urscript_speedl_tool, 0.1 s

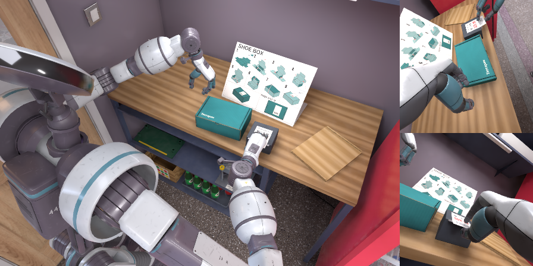R 204 1006 766, 31 74 60, 47 -67 58, 7, tips 22 38 153, 23 77 155, 8 54 93. L -59 925 1056, -37 93 7, -91 -38 18, 44, tips 22 -26 153, 30 -90 155, 6 -91 155. Base. Camera 1953, -4 77 64, 100 6 0

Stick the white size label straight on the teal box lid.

speedl(in_tool([0.000, 0.000, 0.000, 0.00, 0.00, 0.00]), a=5) # right
rq_move(252) # right
set_thumb([0.001, 0.017, 0.003]) # right
set_index([0.001, -0.018, 0.004]) # right
set_middle([0.000, 0.000, 0.000]) # right
speedl(in_tool([0.000, 0.000, 0.000, 0.00, 0.00, 0.00]), a=5) # left
rq_move(159) # left
set_thumb([0.000, 0.000, 0.000]) # left
set_index([0.000, 0.000, 0.000]) # left
set_middle([0.000, 0.000, 0.000]) # left
set_base([0.000, 0.000, 0.00])
